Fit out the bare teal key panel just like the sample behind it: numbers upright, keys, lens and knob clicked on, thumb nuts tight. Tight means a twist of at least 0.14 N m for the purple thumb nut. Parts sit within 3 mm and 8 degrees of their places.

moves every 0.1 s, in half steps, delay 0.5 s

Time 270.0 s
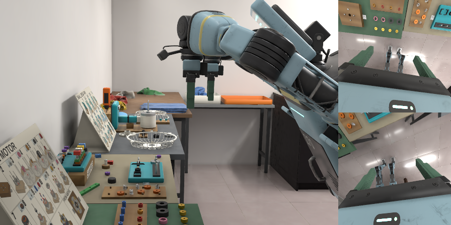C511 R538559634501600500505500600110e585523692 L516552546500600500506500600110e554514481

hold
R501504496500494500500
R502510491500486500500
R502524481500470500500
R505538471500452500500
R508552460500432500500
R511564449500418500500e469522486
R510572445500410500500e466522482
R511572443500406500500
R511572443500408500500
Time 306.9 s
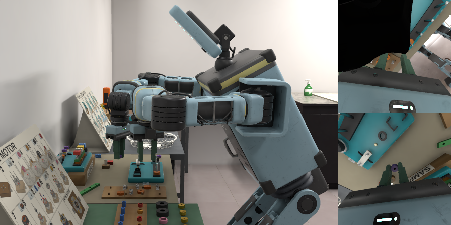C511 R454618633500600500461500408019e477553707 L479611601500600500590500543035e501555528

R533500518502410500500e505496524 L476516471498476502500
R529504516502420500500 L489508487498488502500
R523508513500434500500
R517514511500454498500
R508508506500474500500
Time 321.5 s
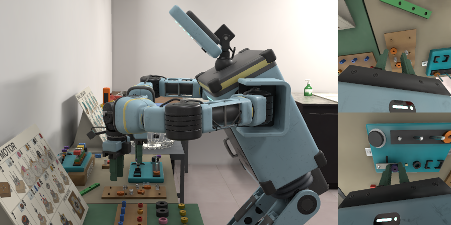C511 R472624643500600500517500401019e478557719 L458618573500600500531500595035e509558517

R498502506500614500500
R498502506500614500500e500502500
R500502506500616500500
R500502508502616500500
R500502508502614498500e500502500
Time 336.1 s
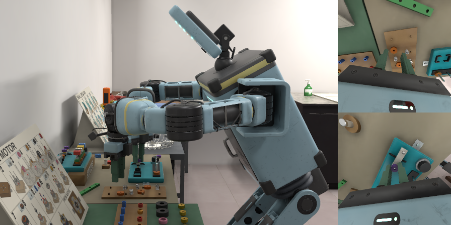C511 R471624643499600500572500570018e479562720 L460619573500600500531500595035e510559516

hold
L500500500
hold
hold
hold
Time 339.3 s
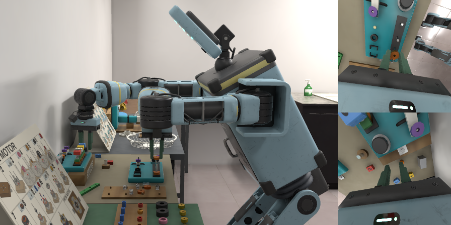C511 R413618665501600500401501511025e477559711 L489614623499600500600500506023e491557547

R500500498500500500500
hold
hold
L500504502
L500508502
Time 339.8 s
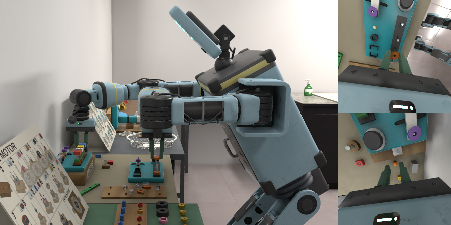C511 R410619667500600500400500495025e476560705 L489614623499600500600501506023e491557547

L502510500
L502510500
L500512500
L500510500
hold
L500500500
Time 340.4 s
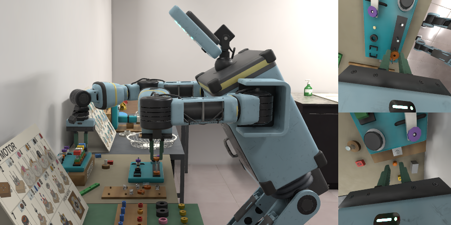C511 R410619666500600500400500495025e476560705 L489615624499600500600501506023e491558547

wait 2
R501508510 L500506500
R501516518 L500516500
R501530518 L500528500
R501540512 L500536500
R500546506 L500532500e500512502
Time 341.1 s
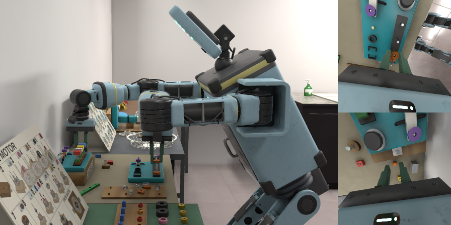C511 R410619666500600500400500495025e476560705 L489618624499600500600501506023e491559547

R500544502 L500522500
R500532498 L500510500
R500520500500500500475 L500502500500500500510
R500508500 L500500500
hold
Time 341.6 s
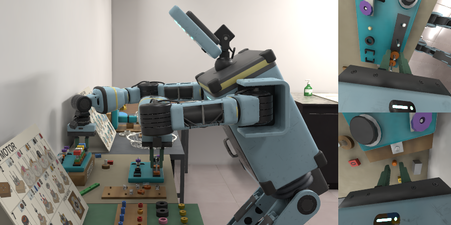C511 R410626670500600500400500495025e477563707 L489624623500600500600500506023e491563547

hold
R500498500
hold
hold
hold
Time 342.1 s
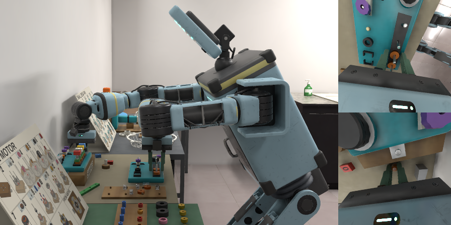C511 R410633670500600500400500495015e477567706 L489626623499600500600501506033e491563547

hold
R500488500 L500488500
R502470498 L500474500
R512444493 L500452500
R527426485e502456534 L500438498
R550424469 L498442494500492500500
R576436456500500500500 L495456484500482500500
R593462443 L490478466500464500500
R605482436e505488526 L485492449500444500500e521490451
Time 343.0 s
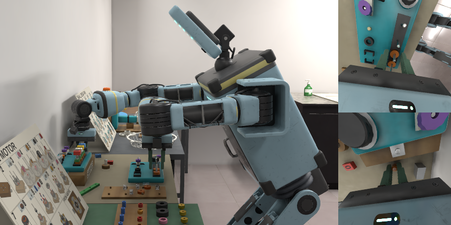C511 R410629670500600500400500495015e477566707 L489623624500600500600500506033e491562547

R609496434e503492512 L480500431500426498500e529492440
R611500434e500496500 L476500419500412500500
R613504434e497500490 L473506413500406500500
R611504434e495502476 L473514415500406500500
R603516436e495508472 L478526425498416500500
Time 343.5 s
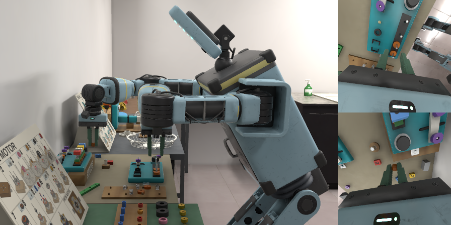C511 R426613661499600500400499495015e478557718 L488611620499600500598501520033e492556543

R591528443e494514468 L481532437498430500500
R568542458 L486526457500452500500
R543548474 L493516474500472500500
R521540487 L497508488500486500500
R508524496
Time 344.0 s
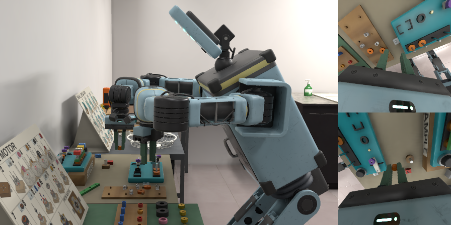C511 R455612644499600501400499495015e478555718 L482612599499600500554500584033e502555525

R502512500
hold
hold
hold
R500500500
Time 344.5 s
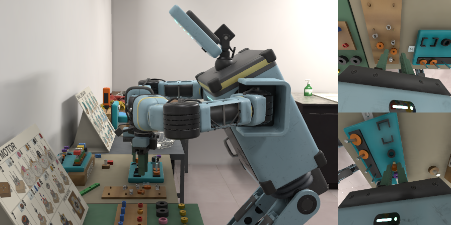C511 R471622634500600500400500495015e477561711 L479618588500600500516500599033e508558518

R500504500
R500508500
R500510498
R500510498
R500512500
R500512500
R500510500
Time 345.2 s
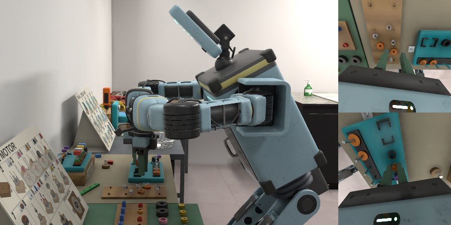C511 R472624634500600500400500495015e477562711 L479618588500600500516500599033e508558518

hold
hold
hold
R500506500
R500510500
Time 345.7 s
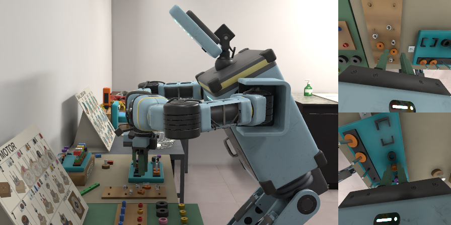C511 R472627634500600500400500495015e477563711 L479617588500600500516500599033e508558518

R500514500
R500516500
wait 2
R500508498
R500504498
R500500498
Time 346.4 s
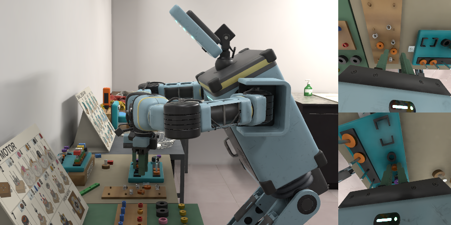C511 R472628634500600500400500495015e477564711 L479617588500600500516500599033e508558518

R500496498
hold
hold
L510506499
L520514497
L520528497
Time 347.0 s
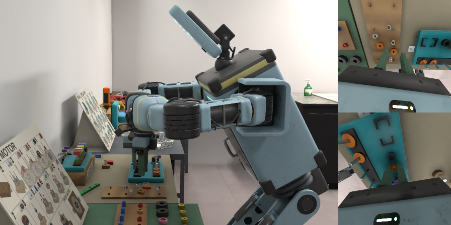C511 R472628634500600501400500495015e477564711 L479618588500600500516500599033e508558518

L514538497
L508544498
L502544498
L500534500
R500496498500500500510 L500518502500500500479
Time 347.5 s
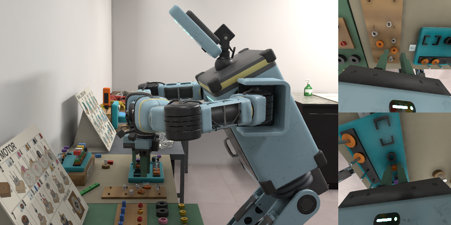C511 R472628634500600501400500495015e477564711 L481620588500600500516500599033e509559517

R500496498498500500509 L500506500
hold
hold
hold
hold
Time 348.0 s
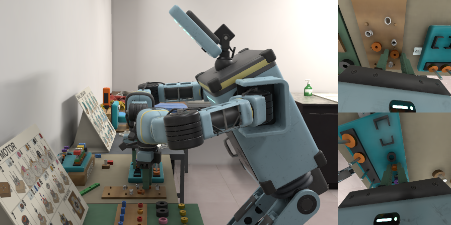C511 R472628634500600501400500495015e477564711 L482630588500600500516500599033e510564517

hold
R500488500 L500488500
R498474502 L500474502500502500500
R490458505e498470502 L503452512500510500500
R480450509 L505436524500522500500
R457460518 L506434546500540500500e470462532
R433478526 L508446568500558500500e457464552
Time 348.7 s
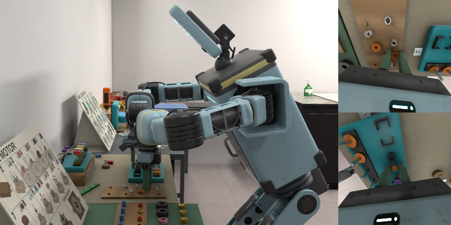C511 R472627634500600500400500495024e477564711 L482630588500600500516500599021e510565517

R412492535 L511466590498576500500
R398498539 L514484603500588500500
R404502539 L516496607500592498500
R420500532502500502500 L516500605500590498500
R445500523 L513502593502582500500e465498588
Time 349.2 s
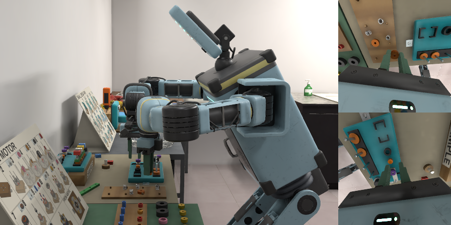C511 R467617636500600500400500495024e477558713 L483617593499600500532500595021e506558520

R467500514 L512504577502568502500
R484500505 L509506552500546500500
L504510532500528500500
L501508514
hold
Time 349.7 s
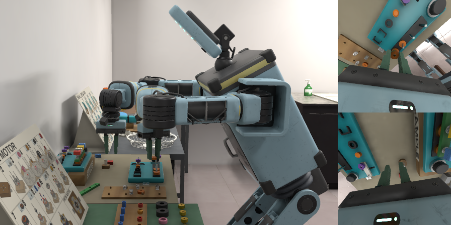C511 R443616645500600500400500495024e477558714 L486613620500600499590500543021e492556544

R500500500 L500500500502500500500
hold
L500500500500500500500
hold
L500502498
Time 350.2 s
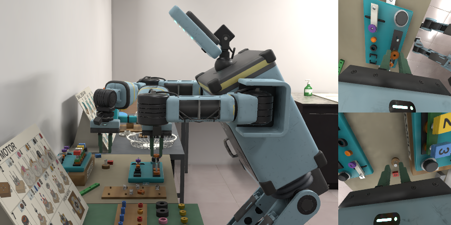C511 R438616647500600500400500495024e477559713 L488614633500600500600500506021e488557556

L500504498
L500508500
L500510500
L500510500
L500510500
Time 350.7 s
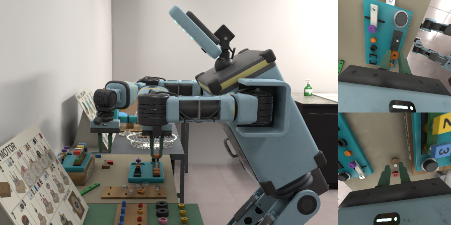C511 R438616647500600500400500495024e477559713 L488614633500600500600500506021e488557556

hold
L500502500
hold
hold
R498506508e502496508 L500508500
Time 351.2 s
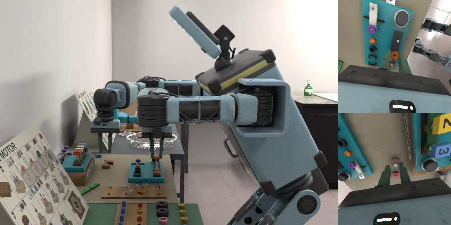C511 R438616647500600500400500495024e477559713 L488616632500600500600500506021e488558556

R499514518e503500516 L500516500
R499528518e503510514 L500528500
R499540512 L500536500
R498544506 L500530500
R500544502 L500522500
R500532500 L500510500
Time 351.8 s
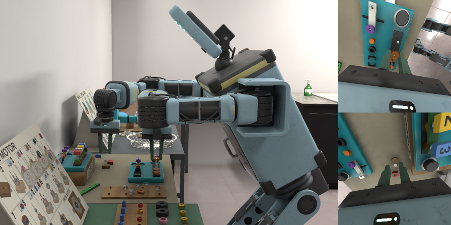C511 R438617648499600500400499495024e477558714 L488618632500600500600500506021e488559556

R500518500500500500476 L500504500500500500511
hold
hold
hold
hold
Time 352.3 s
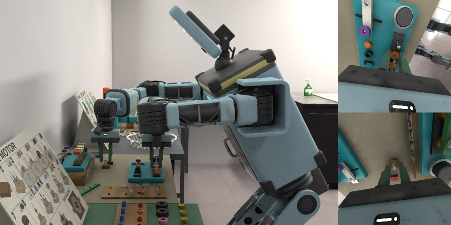C511 R438627650500600500400500495024e478563716 L488626632500600500600500506021e488563556

hold
L500486500
L500470500
L500448500
R500498500 L500434496500500500497e500458496
R502488500 L497444484500494500500
R504472498 L492462468500484500500
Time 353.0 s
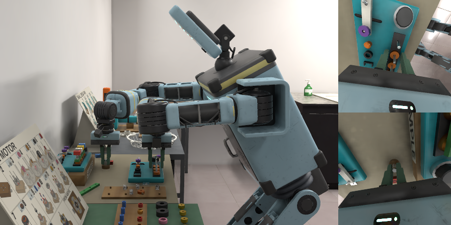C511 R438629650500600500400500495011e478564716 L488626632500600500600500506032e488564556

R515452489 L485482441500472500500
R531440476e498466496 L477494415500460500500
R554450461e498468492 L472500393500450500500
R575468446e497480484 L470502381500444500500
R589490437e497494476 L467506376500440498500
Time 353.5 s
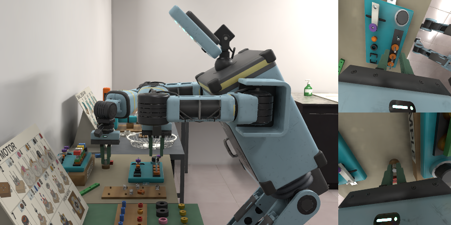C511 R438628650500600500400500495011e478564716 L488613631499600500600501507029e488556554

R595502433e494500462 L467510378498442498500
R589518437 L472524389498448500500
R573528448 L475532407498454500500
R552524463 L481528435500468500500e538506462
R533518478 L488518461500480500500
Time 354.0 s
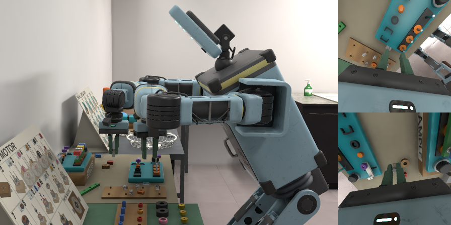C511 R449616642499600500400499495011e477557714 L482611607499600501589501545029e498555532

R513508489 L495508482
R504504498
hold
hold
hold
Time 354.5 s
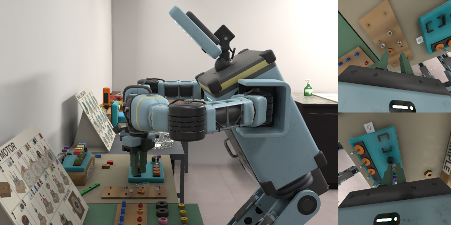C511 R470620628500600501400500495011e476559705 L475617581500600500561500579029e512558514

R500502500
R500504500
R500508500
R500510500
R500512500
R500512500
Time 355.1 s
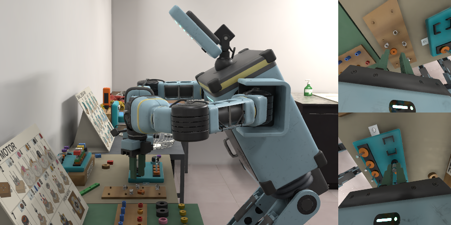C511 R472621627500600501400500495011e476560703 L475618578500600500558500582029e514558513

R500516500
R500510500
R500504500
hold
hold
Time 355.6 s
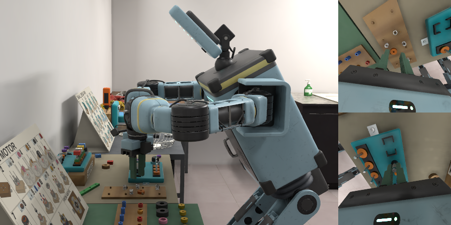C511 R472623627500600501400500495011e476561703 L475617578500600500558500582029e514558513

L508506494500500500505
L515514489
L515528489
L512540493
L506544496
L502542498
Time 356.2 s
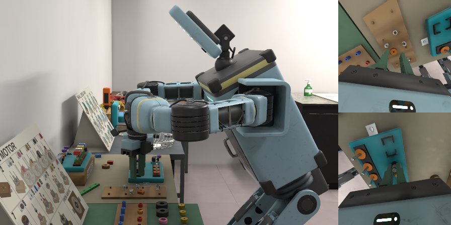C511 R472625627500600501400500495011e477562703 L475618578500600500558500581029e514558513

L500532500
R500502500500500500510 L500520500500500500478
R500502500498500500509
L500500500
R498500500500500500500
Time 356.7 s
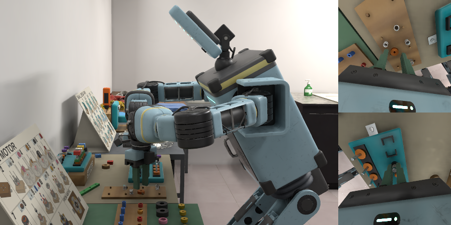C511 R472625627500600501400500495011e477562703 L478627576500600500558500582034e516562511

hold
hold
hold
hold
hold
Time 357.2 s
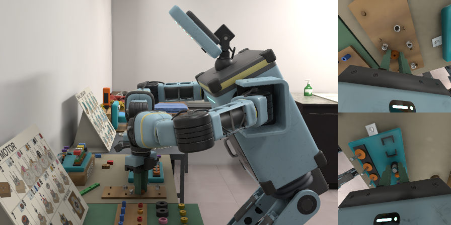C511 R472625627500600500400500495020e477563704 L478630576500600500558500582022e516564511

R500486500 L500488500
R500468500 L500472502
R498444502500502500500 L503448514500504500500
R492428506498506500528 L506432530500512500500e481464515
R471426518496518500500e501458522 L509434558500524500500
R450438533494532500500e504464534 L512448583498532500500
R424462548492550500500e507480550 L516470605500540500500
R405484559488562503500 L518488617500546500500
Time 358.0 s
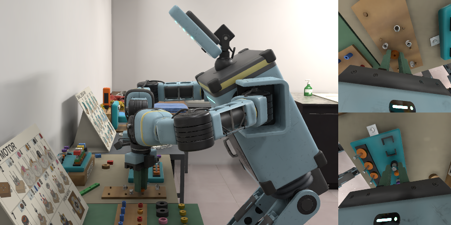C511 R472622627500600500400500495020e476561704 L478627576500600500558500582021e516563511

R395498564488568505500 L520498621500548500500
R391498568488570507500 L519498621500548500500
R390500570488570507500 L521500621502548500500e450500607
R390500570490570509500 L520500617502546500500e460498606
R388502570493570510500 L518502605500542500500e469500600
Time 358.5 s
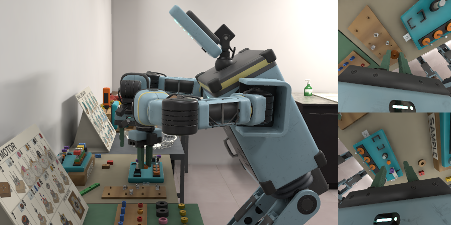C511 R461606633499600496402500519048e477552711 L480613594499600500576501565021e505555522

R388510570493570512500 L515506589500536500500e479504587
R388522570495570514500 L509508564502524500500e489504559
R392536570497568514500 L506508538502514500500
R401546563499562512500 L503506516502508500500
R417550555501554512500
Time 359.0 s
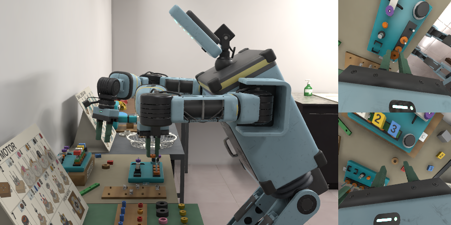C511 R432605651488599489434500575048e479554722 L485612626499600500597501526021e490556550

R440536537501538510500
R463520522502522506500
R484508509502510504500
R496502502
hold
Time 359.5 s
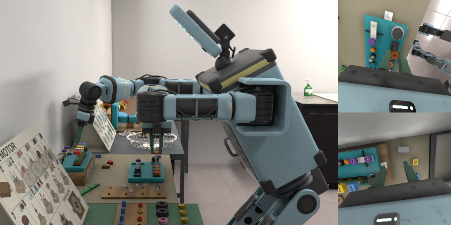C511 R402612669474596497491501600048e478558718 L488614642500600500600500505021e487557565

hold
hold
R500500498 L500502500
L500506500
L500508500
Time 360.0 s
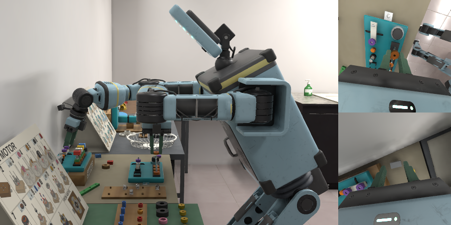C511 R393617675469595504511500599048e477561712 L488614641500600500600500505021e487557565

L500510500
L500512500
L500510500
L500506500
hold
hold
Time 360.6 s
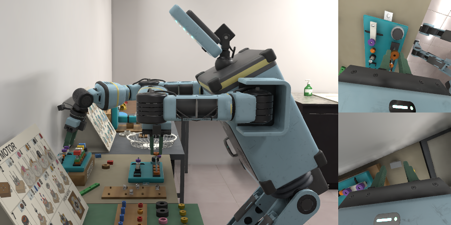C511 R393617675469595504511500599048e477561712 L488615641500600500600500505021e487557565

hold
R498506502500498500500 L500506500
R496514504500496500500 L500516500
R498528502500496500500 L500528500
R500540500 L500536500
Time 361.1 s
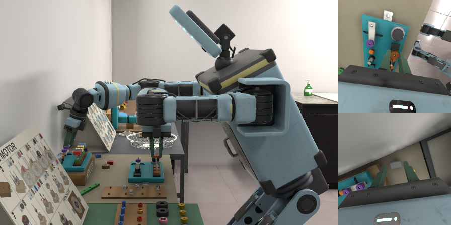C511 R393617675469595504511500599048e477561712 L488618641500600500600500505021e487559565

R500546500 L500532500
R498542500 L500520500
R500532500e498510494 L500510500
R500520500500500500478 L500504500500500500510
hold
hold
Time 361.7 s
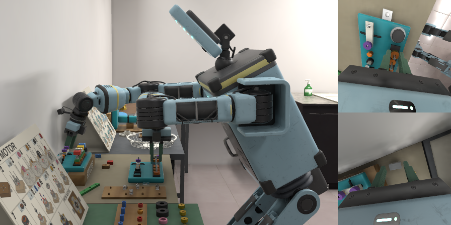C511 R393623676469595503509500600048e477564712 L488623641500600500600500505021e487562565

R500498500
hold
hold
hold
hold
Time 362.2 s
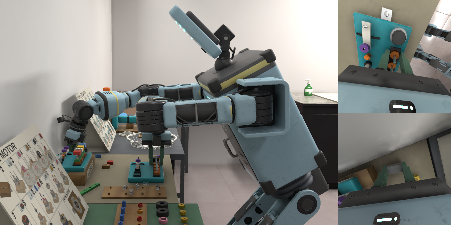C511 R393630676469595503509500600037e477567711 L488626641500600500600500505032e487564565

L500488500
R500498500 L500472500
R500488500 L500450500e498466500
R502472498 L500436498500500500494
R508448494 L492442492500502500500
R515428489 L481460481500504500500
R533418474500498500500 L462480464500508500500
R554420455500496498500e508452532 L447492447498512500500
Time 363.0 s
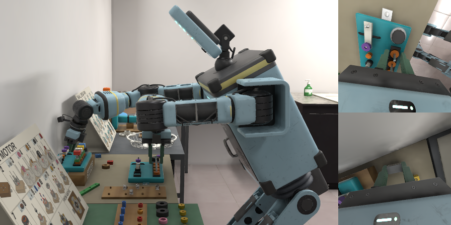C511 R393630676469595503509500600037e477567711 L488623641500600500600500505031e487562565

R573436440500496498500e505458524 L430500430498514500500
R586456429500496498500e507470520 L418500418500516500500
R594478423500496500500e505484512 L413502414500518500500
R596494423500496498500e500492498 L413502414500520500500
R596500423500494498500e497496488 L413500414500520500500
